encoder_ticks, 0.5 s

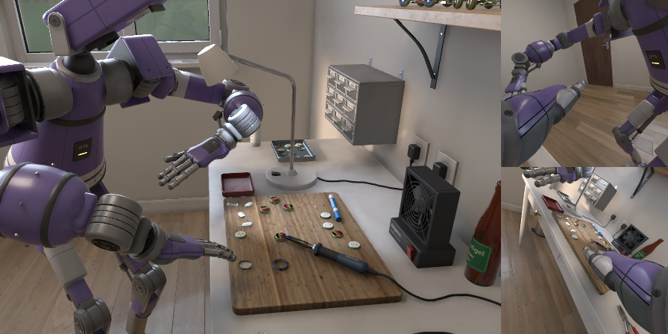R joints 119 42 -103 79 127 -50 -63, 571 -118 820, 0 5 -100, 14 99 5, 30, tips 55 104 74, 27 144 97, 4 153 102, -17 145 98. L joints 71 69 -50 123 122 -67 -41, 311 130 869, -40 -25 -88, -10 97 -23, 29, tips 56 -103 75, 26 -141 100, 5 -153 102, -18 -145 97. Torso joints 345. Camera 1049 -498 1316, -58 71 -40, 78 63 -1
3400,2521,871,2942,3496,1483,1335,30,55,104,74,27,144,97,4,153,102,-17,145,98,2852,2828,1477,3447,3439,1288,1582,29,56,-103,75,26,-141,100,5,-153,102,-18,-145,97,345

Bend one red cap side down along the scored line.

3401,2521,871,2942,3496,1483,1335,30,55,103,75,27,144,96,4,153,102,-17,145,97,2930,2671,1519,3175,3279,1194,1440,29,55,-103,75,27,-143,97,5,-154,102,-18,-145,97,345
